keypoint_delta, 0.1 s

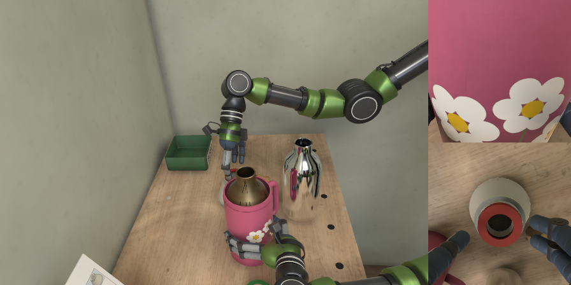R -7 563 732, -1 100 0, 36 0 93, 64, tips 0 -41 146, 12 40 147, -12 40 147. L 23 607 540, -51 18 84, 85 0 52, 104, tips 0 59 146, 12 -62 146, -12 -62 146. Camera 686, -6 54 84, 99 11 0

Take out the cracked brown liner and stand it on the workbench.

R515462496472497463482498548t500477500i500523500m500523500 L500500500487500492513501507t500455495i500538499m500538500
